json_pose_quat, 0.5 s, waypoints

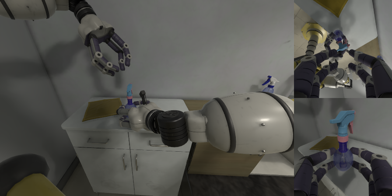R 585 356 87, 48 81 -34, 86 -51 0, 51, tips 30 -38 234, 29 39 234, -29 45 234, -29 -44 234. L 587 409 327, 6 -55 -83, 95 -22 21, 42, tips 30 33 234, 29 -34 234, -29 -34 234, -29 34 235. Camera 164 42 431, 80 40 -45, 45 -89 0
{"right": {"position": [0.585, 0.356, 0.087], "rotation": [0.285, -0.712, -0.405, -0.498], "gripper": 0.051, "thumb": [0.030, -0.038, 0.234], "index": [0.029, 0.039, 0.234], "middle": [-0.029, 0.045, 0.234], "ring": [-0.029, -0.044, 0.234]}, "left": {"position": [0.587, 0.409, 0.327], "rotation": [0.247, 0.767, 0.573, -0.148], "gripper": 0.042, "thumb": [0.030, 0.033, 0.234], "index": [0.029, -0.034, 0.234], "middle": [-0.029, -0.034, 0.234], "ring": [-0.029, 0.034, 0.235]}}

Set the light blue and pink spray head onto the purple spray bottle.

{"right": {"position": [0.586, 0.355, 0.058], "rotation": [0.309, -0.692, -0.438, -0.483], "gripper": 0.036, "thumb": [0.029, -0.026, 0.231], "index": [0.029, 0.023, 0.229], "middle": [-0.029, 0.027, 0.229], "ring": [-0.029, -0.026, 0.229]}, "left": {"position": [0.588, 0.389, 0.294], "rotation": [0.100, 0.483, 0.859, -0.140], "thumb": [0.030, 0.034, 0.235], "ring": [-0.029, 0.034, 0.234]}}
